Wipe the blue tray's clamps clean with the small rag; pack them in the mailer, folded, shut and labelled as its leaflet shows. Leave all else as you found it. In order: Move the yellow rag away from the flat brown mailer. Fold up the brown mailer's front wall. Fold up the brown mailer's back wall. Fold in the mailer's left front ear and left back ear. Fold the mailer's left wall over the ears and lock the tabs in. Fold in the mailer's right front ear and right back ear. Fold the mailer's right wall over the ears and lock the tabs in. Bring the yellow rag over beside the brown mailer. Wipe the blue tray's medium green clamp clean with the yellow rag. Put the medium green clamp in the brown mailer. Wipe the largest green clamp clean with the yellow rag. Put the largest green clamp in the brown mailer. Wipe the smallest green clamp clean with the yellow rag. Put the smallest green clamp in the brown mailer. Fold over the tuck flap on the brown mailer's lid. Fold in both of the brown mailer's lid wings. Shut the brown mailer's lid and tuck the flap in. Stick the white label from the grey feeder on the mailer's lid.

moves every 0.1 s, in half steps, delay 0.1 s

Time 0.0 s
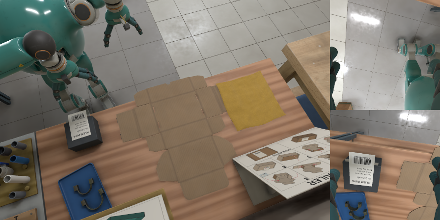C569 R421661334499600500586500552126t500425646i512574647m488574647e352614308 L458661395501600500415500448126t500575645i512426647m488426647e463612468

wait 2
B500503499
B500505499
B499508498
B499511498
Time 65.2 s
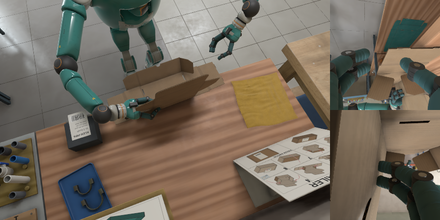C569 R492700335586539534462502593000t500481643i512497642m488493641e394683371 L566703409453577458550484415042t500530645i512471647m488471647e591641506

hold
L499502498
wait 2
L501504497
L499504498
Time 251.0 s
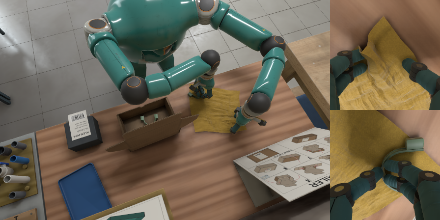C569 R545708353504599488435512575000t500490646i512507645m488505645e478643323 L582709319500600500450500413050t500533645i512467646m488466646e611664386

R549488436
R557504425
R554516429
R535526454
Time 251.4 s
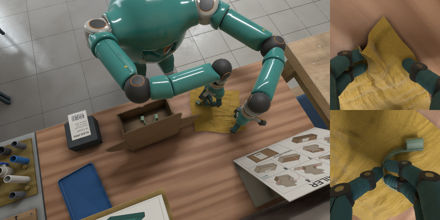C569 R554707340504599489435511575000t500490646i512507645m488505645e480643325 L582709319501600500450500413050t500533645i512467646m488466646e611664386

R510528488
R478518528e487496491
R452514561e478486486
R439514576
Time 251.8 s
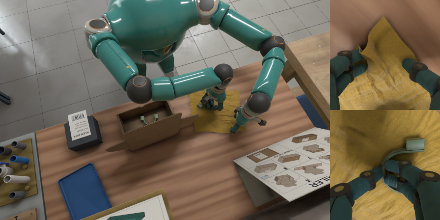C569 R554710341505599488435512575000t500489646i512507645m488505645e482645325 L582709319500600500450500413050t500533645i512467646m488466646e612664386

R440512578
R460498551
R488484512 Lm500502501
R522480472
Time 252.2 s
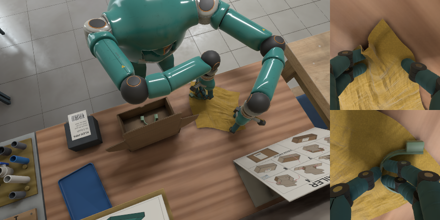C569 R545709352505599487435513575000t500487646i512506645m488502643e478642323 L581709319500600500450500413048t500532644i512468646m488466646e611664386

R544486443
R556502428
R556516428 L505528497
R535526454
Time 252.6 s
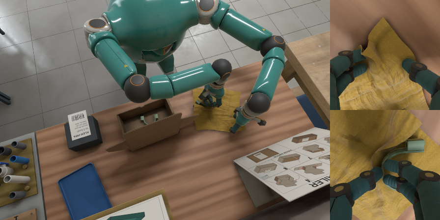C569 R554707340504599488435511575000t500489646i512507645m488504644e480643325 L581709319500600500450500413048t500532644i512468646m488466646e611664386

R510526488
R478518528
R452516561
R440514578
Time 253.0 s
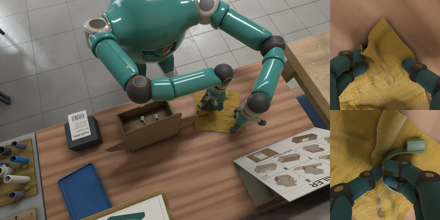C569 R554710341505599488435512575000t500489646i512507645m488504644e482645325 L582709319500600500450500413048t500532645i512468646m488467646e611664386

R441512575
R464498544
R493484508
R522482472
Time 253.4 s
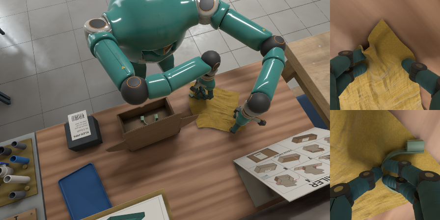C569 R545708352505599487435513575000t500488646i512507645m488503644e478643323 L581709319500600500450500413048t500532644i512468646m488466646e611664386

R542488444
R554502429
R554516429
R535524454
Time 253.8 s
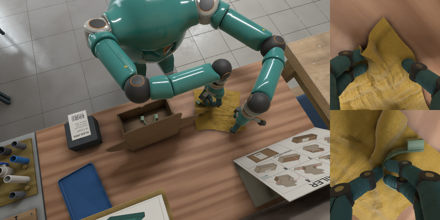C569 R554707340504599489435511575000t500490646i512507645m488505645e480643325 L582709319500600500450500413048t500532645i512468646m488467646e611664386

R509526487
R478520528
R453516563e478488486
R440514578
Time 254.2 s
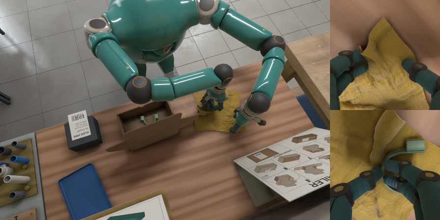C569 R552710343505599488435512575000t500489646i512507645m488504644e480644324 L582709319500600500450500413048t500533645i512468646m488467646e611663386

R440514574
R460514546
R483514520
hold
